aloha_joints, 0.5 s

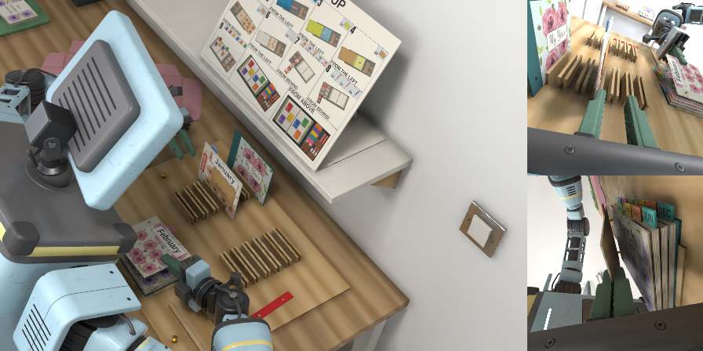R joints 96 63 -93 127 -24 32 -7, 335 -71 70, -18 97 -18, 0 -18 -98, 1. L joints 85 54 -61 84 147 -67 99, 541 199 73, -3 -97 -23, -99 0 14, 24. Torso joints 338. Base. Camera -156 -919 1380, 45 53 -72, 82 -56 10
[1.485, 0.942, -1.062, 1.462, 2.568, -1.161, 1.733, 0.22, 1.670, 1.103, -1.625, 2.223, -0.423, 0.561, -0.118, 0.01, 0.338, 0.000, 0.000, 0.000]

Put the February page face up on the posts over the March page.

[1.443, 0.836, -0.944, 1.295, 2.536, -1.270, 1.738, 0.22, 1.667, 1.103, -1.624, 2.222, -0.421, 0.563, -0.121, 0.00, 0.338, 0.000, 0.000, 0.000]
